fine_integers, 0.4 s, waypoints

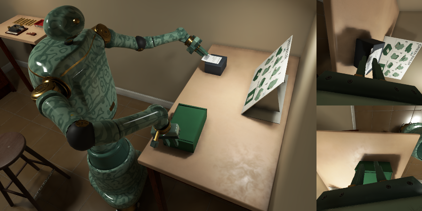R 515 -189 125, 19 11 -98, -98 -1 -19, 28. L 578 576 86, 79 -24 -56, 53 -18 83, 18. Base. Camera 710 -795 983, -25 67 -69, 96 24 -12
51520,-18900,12486,-20921,20482,-877,2848,57828,57607,8597,18293,13310,7213,1762,0,0,0

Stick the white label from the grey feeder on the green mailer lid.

51523,-18901,12483,-20920,20482,-871,2848,58100,57495,9731,18301,13306,7230,0,9,2,-7
